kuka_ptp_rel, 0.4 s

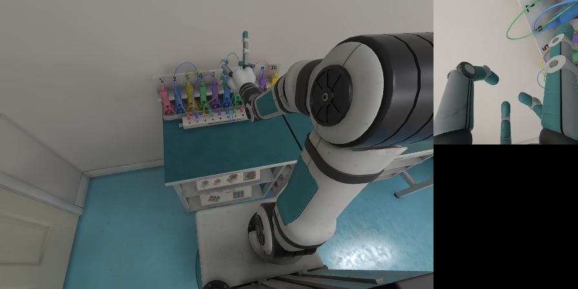R joints 5 4 139 -16 -55 -82, 648 3 349, 99 13 3, -13 99 -3, 48, tips 0 -33 135, 109 -35 133, 19 26 135, -19 26 134, -113 -37 129. Torso joints 622. Base. Head -10 56. Camera 11 174 756, 55 -10 -83, -17 -99 0

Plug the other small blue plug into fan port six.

PTP_REL {A1 -0.07, A2 -2.66, A3 0.54, A4 -0.37, A5 2.05, A6 0.70}
GRIP(72.2)
SET_thumb({thumb_x 0.0, thumb_y -7.5, thumb_z 8.1})
SET_middle({middle_x 4.9, middle_y 6.7, middle_z 8.8})
SET_ring({ring_x -5.5, ring_y 7.0, ring_z 8.5})
